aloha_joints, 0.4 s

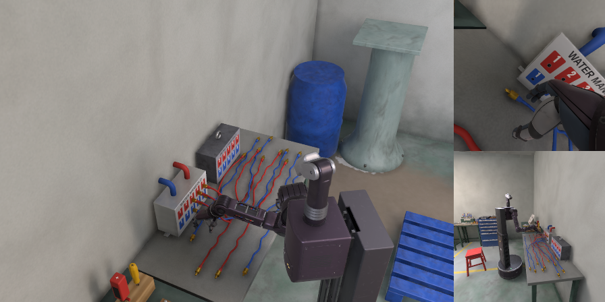R joints -8 23 29 100 18 -66 11, 381 -446 55, 0 0 -100, 85 -53 0, 58, tips 13 5 105, 20 74 106, 5 76 106, -8 34 56, -18 32 50. Torso joints 790. Base. Camera 368 852 1508, -6 -78 -62, -99 10 -3
[-0.144, 0.403, 0.501, 1.750, 0.321, -1.158, 0.186, 0.72, 0.013, 0.005, 0.105, 0.020, 0.074, 0.106, 0.005, 0.076, 0.106, -0.008, 0.034, 0.056, -0.018, 0.032, 0.050, 0.790, 0.000, 0.000, 0.000]

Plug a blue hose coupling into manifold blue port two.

[-0.144, 0.403, 0.501, 1.750, 0.321, -1.158, 0.186, 0.38, 0.014, 0.026, 0.102, 0.020, 0.062, 0.105, 0.005, 0.062, 0.104, -0.008, 0.034, 0.055, -0.018, 0.032, 0.049, 0.790, 0.000, 0.000, 0.000]
